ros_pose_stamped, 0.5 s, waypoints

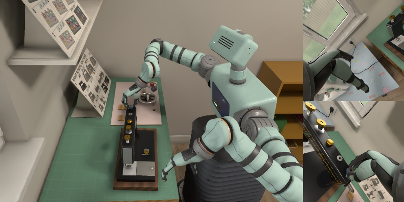R 513 -125 248, 0 1 -100, 100 8 0, 15, tips 12 24 105, 20 51 106, 5 52 105. L 413 363 343, 0 0 -100, -100 0 0, 81, tips 13 10 103, 18 -89 104, 3 -90 105. Base. Camera 604 809 966, -16 -79 -59, -98 18 3
right_pose: {position: {x: 0.5128, y: -0.1255, z: 0.2484}, orientation: {x: -0.678, y: -0.735, z: -0.001, w: 0.003}}
right_gripper: {position: 0.0149}
right_thumb: {thumb_x: 0.0120, thumb_y: 0.0241, thumb_z: 0.1046}
right_index: {index_x: 0.0198, index_y: 0.0515, index_z: 0.1056}
right_middle: {middle_x: 0.0048, middle_y: 0.0518, middle_z: 0.1049}
left_pose: {position: {x: 0.4134, y: 0.3629, z: 0.3428}, orientation: {x: 0.708, y: -0.707, z: -0.001, w: 0.002}}
left_gripper: {position: 0.0806}
left_thumb: {thumb_x: 0.0127, thumb_y: 0.0103, thumb_z: 0.1033}
left_index: {index_x: 0.0178, index_y: -0.0890, index_z: 0.1043}
left_middle: {middle_x: 0.0034, middle_y: -0.0895, middle_z: 0.1052}
base: {forward: 0.0000, left: 0.0000, turn_left: 0.000}

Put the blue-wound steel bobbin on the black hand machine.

right_pose: {position: {x: 0.5124, y: -0.1255, z: 0.2389}, orientation: {x: -0.678, y: -0.735, z: -0.001, w: 0.002}}
right_gripper: {position: 0.0001}
right_thumb: {thumb_x: 0.0122, thumb_y: 0.0275, thumb_z: 0.1040}
right_index: {index_x: 0.0193, index_y: 0.0496, index_z: 0.1049}
right_middle: {middle_x: 0.0056, middle_y: 0.0492, middle_z: 0.1041}
left_pose: {position: {x: 0.4135, y: 0.3628, z: 0.3428}, orientation: {x: 0.708, y: -0.707, z: -0.001, w: 0.002}}
base: {forward: -0.0001, left: 0.0000, turn_left: 0.000}
